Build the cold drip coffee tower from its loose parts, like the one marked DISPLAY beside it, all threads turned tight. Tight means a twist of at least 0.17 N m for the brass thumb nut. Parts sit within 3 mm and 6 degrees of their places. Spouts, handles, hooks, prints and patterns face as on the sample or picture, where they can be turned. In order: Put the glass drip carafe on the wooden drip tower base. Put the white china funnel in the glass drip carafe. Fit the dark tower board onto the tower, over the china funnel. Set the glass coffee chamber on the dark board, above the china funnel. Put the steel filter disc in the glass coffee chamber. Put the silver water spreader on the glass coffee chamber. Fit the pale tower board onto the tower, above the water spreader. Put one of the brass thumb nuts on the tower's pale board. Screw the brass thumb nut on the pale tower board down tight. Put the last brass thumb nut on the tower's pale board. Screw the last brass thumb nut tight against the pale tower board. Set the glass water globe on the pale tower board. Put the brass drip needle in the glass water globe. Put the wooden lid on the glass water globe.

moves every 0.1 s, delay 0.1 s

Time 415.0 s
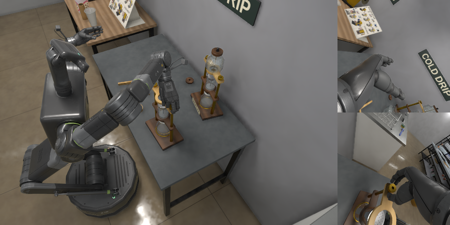C553 R504704411500600499536499407032t515523624i523569625m506570625r490542557l478541552e463649365 L395694543599488492491493401096t515512623i521394624m504394625r487393622l472396602e347774498

R500499499501452501500m500501500l501497504
R500499498501444500500l501498503
R500500498500441500500r500500502l501499503e498510445
R500500499500440500500r500500502
R500499500500440500500e500525446
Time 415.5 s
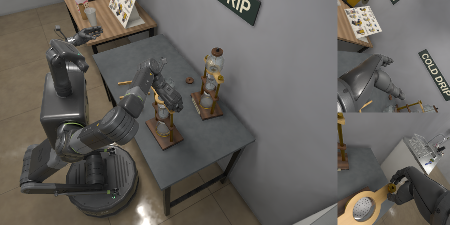C553 R504704411500600500592500461033t515523624i523571626m506571625r490540564l479538558e461649344 L395694542599488492491493401096t515512623i521394624m504394625r487393622l472396602e347774498

R500499499501441500500l500501501
R500500499501443501500e503534457
R501500499500444501500
R501500500500444500500e512541479
R501500500501445500500e521553490
